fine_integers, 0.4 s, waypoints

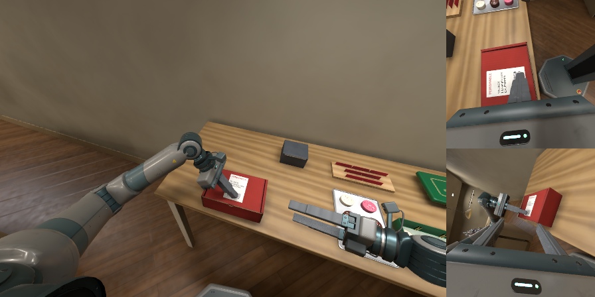R 386 -160 195, 38 87 -31, 12 -38 -92, 90. L 469 29 100, -9 -57 -82, -99 15 0, 0. Base. Camera 135 12 666, 71 12 -70, 17 -99 0
38579,-15954,19488,-19118,1424,-4634,9025,46948,2923,9960,17113,-19923,5396,0,0,0,0

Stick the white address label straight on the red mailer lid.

38585,-15954,19478,-19125,1398,-4652,9025,47227,5321,13838,17133,-19931,5404,3555,25,-40,4
